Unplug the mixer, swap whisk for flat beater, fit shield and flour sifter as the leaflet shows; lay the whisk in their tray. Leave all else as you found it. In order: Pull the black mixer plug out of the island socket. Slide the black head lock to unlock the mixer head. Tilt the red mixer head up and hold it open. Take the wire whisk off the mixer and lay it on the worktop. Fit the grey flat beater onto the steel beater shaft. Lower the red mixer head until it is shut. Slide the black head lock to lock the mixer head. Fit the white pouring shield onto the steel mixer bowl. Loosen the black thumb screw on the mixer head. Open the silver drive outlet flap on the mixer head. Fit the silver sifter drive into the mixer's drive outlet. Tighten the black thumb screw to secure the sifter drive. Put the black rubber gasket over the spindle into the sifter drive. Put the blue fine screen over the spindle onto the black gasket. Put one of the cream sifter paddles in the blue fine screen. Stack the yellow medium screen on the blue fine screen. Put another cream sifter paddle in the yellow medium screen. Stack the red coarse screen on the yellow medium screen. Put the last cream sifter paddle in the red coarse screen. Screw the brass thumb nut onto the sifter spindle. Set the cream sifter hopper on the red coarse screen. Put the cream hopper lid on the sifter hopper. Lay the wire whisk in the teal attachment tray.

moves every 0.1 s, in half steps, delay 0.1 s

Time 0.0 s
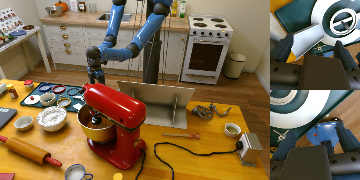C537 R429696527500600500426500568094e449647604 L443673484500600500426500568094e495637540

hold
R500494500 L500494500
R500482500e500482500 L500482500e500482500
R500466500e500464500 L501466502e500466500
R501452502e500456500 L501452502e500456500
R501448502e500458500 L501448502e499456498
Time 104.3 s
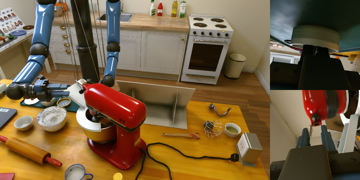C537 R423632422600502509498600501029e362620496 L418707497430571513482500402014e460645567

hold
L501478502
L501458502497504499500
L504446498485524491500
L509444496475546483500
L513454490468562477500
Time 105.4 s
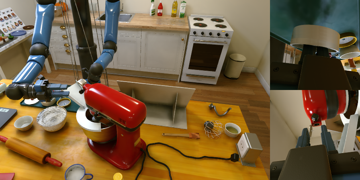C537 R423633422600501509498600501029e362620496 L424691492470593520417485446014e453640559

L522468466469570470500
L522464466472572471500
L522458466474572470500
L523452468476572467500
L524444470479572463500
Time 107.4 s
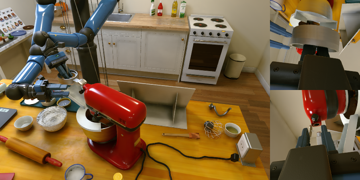C537 R423633422600501509498600501029e362620496 L417633447558571460555502583014e421609538

hold
hold
L500498500499500498500
L500498500
hold
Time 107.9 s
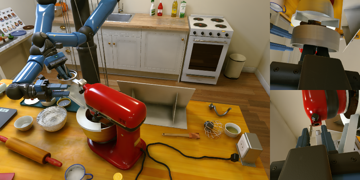C537 R424632422600502509498600501029e362620496 L417633447559571460556500583014e421609538

L504500498
L509500496
L514498492
L515498489
L515498489501502502500
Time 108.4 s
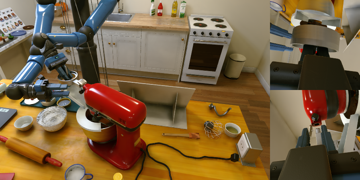C537 R423632422600501509498600501029e362620496 L419633445559570460556500583014e422608537

L515498489
L512498492
L509496496
hold
L504500498
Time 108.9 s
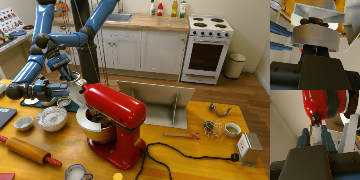C537 R423632422600501509498600501029e362620496 L422633443558571460557500582014e424608536

hold
hold
L498498501500500500500
hold
hold
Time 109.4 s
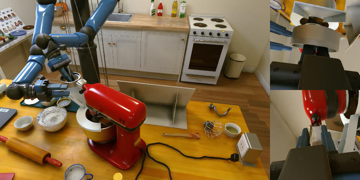C537 R424632422600501509498600501029e362620496 L423633443558571460557500582014e424608536

L505498498
L512498492
L516498491
L514498492
L514498492
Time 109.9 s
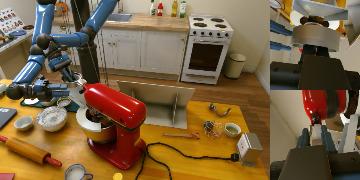C537 R423632422600501509498600501029e362620496 L424633442558571460557500582014e425607535

L517498488
L521498484
L523500483
L523500483
hold
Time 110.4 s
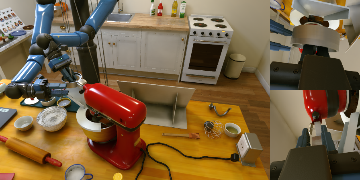C537 R422632423600501509499600501029e362620497 L425632441557572461557500582014e426606534

hold
L514500492
L504500498
L497500503
L492498508
L492498508
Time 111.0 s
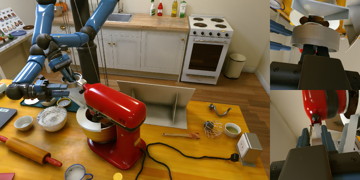C537 R424633422600502509498600501029e363620496 L425633441558571460557500582014e425607535

hold
hold
L495496504 B500500500
hold
hold
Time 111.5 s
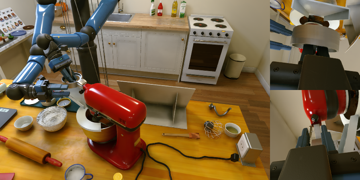C537 R424633422600502509498600501029e363620496 L425633441558571460557500583014e425607535

hold
L499498503
hold
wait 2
L499498503500500500514
hold
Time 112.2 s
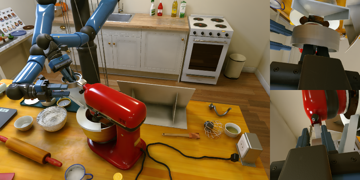C537 R424632422600502509498600501029e363620496 L425633441558571460557500583014e425607535

hold
hold
L497496503
L488482508
L480464513
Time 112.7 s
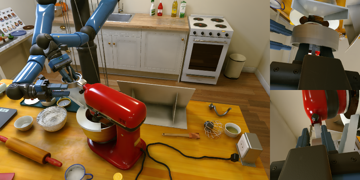C537 R424632422600501509498600501029e363620496 L424632442558571460557500583028e425607535

L475448518498500501500
L477440523495498504500
L489444535483492516500
L501454546470488526500
L521468556464482533500
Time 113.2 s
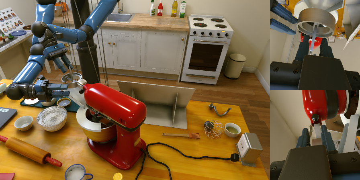C537 R424632422600501509499600501029e363620496 L419618449553572455553513584028e423612539

L554482568463476534500
R504500500 L583494573463470534500
R516500497505504507500 L601500569462468532500
R527498492508508514500 L613504562464466531500
R535498489509510516500 L621506556466468528500
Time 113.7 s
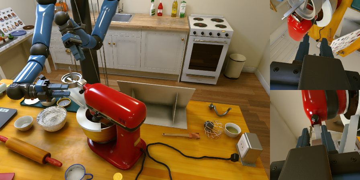C537 R426632422600505507495600503029e364621497 L437614467544568441522556580028e437633554

R537500490509510516500 L626506551468468527500
R536502493508508512500 L626506547469468525500
R531502497505506507500 L628506546469468523500
R528504499 L628504546469468523500
R522502499501500502500 L626502547469468523500
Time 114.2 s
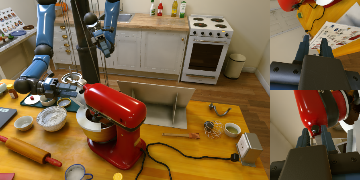C537 R435633420599515501485598511029e368623499 L471616481546559434484579560028e455646568

R517500499 L624504548470468522500
R511500500 L624504548470468520500
L623504550470466520500
R501500502 L623506555470466520500
L623508555470466520500
